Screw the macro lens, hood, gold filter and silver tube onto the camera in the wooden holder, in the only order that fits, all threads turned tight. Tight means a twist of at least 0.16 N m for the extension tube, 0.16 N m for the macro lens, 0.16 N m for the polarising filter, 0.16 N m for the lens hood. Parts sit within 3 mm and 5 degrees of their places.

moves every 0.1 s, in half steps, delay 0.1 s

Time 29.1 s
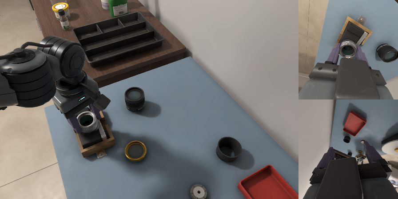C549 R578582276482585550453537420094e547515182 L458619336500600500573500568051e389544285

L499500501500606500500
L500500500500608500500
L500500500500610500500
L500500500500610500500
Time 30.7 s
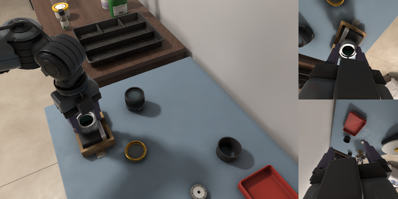C549 R578582275482585550453537420094e547515182 L458619336500600500419500441051e387547298

L501500501500610500500e490504572
L501500501500608500500
L501500501500608500500
L501500501500610500500e480480608
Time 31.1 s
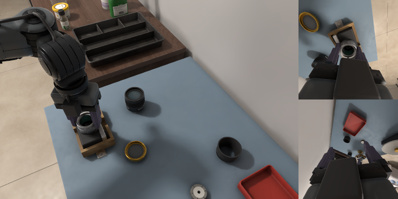C549 R578582275482585550453537420094e547515182 L458619336500600500402500520051e386547314

L499500501500608500500
L499500501500608500500e495472591
L500500500500608500500
L500500500500608500500e506472576
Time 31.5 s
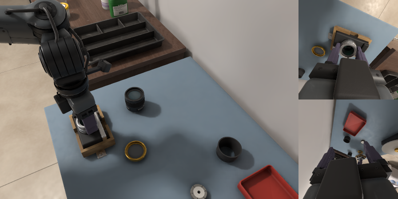C549 R578582275482585550453537420094e547515182 L458619336500600500450500586051e383542336

L500500500500610500500
L500500500500610500500e511474562
L500500500500608500500
L500500500500610500500e516474552
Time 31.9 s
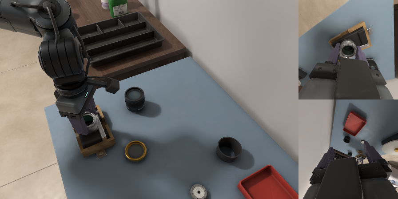C549 R578582276482585550453537420094e547515182 L458619336500600500530500595051e385536351

L500500500500612500492
L501500499500604500500
L501500499499568499500
L500500497499526499492
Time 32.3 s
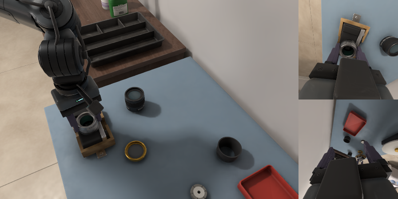C549 R578582276482585550453537420094e547515182 L458619337500600500589500545051e389530362

hold
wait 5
L500500497500504500511
hold
hold
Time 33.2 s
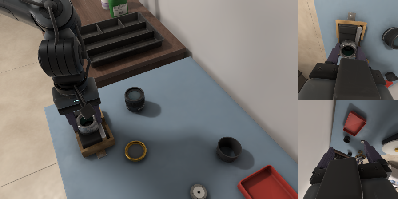C549 R578582276482585550453537420094e547515182 L458619337500600500593500536051e390529364

L499500499500502500500
L501500501
L501500501
hold
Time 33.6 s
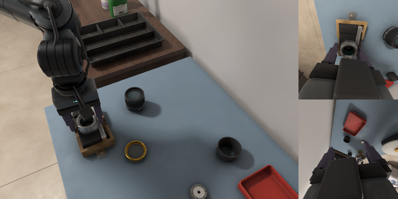C549 R578582275482585550453537420094e547515182 L458619336500600500594500535062e390529364

hold
L500478500500476500520e503498506
L503458503500448500500e513490518
L521460518500424500500e530490527
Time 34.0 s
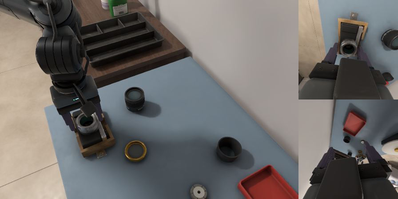C549 R578582275482585550453537420094e547515182 L458616336500600500588500547062e390529364

L540472534499406501500e550486538
L558486549499396501500e569480549
L571498562499394501500e576474551
L576504568500394500500e575478538
